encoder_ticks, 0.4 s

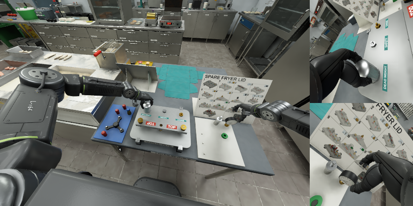R joints 87 72 -108 94 64 -36 37, 553 -402 931, 0 0 -100, 100 1 0, 61, tips 12 3 104, 20 76 105, 5 76 105, -8 33 56, -18 33 50. L joints 93 42 -123 93 91 -22 0, 553 145 901, -1 0 -100, -65 76 0, 46, tips 15 -11 105, 20 -70 105, 4 -69 105, -8 -34 48, -18 -34 44. Torso joints 771. Base. Camera 130 13 1438, 64 12 -76, 18 -98 0
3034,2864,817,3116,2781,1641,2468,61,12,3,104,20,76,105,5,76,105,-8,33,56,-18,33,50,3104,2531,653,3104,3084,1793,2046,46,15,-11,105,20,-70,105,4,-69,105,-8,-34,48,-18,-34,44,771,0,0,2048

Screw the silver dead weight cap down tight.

3034,2865,817,3116,2781,1641,2469,61,12,2,104,20,76,105,5,76,105,-8,33,56,-18,33,50,3087,2540,680,3095,3142,1783,1947,32,12,-21,104,20,-65,105,5,-65,104,-8,-36,47,-18,-35,43,771,0,0,2048
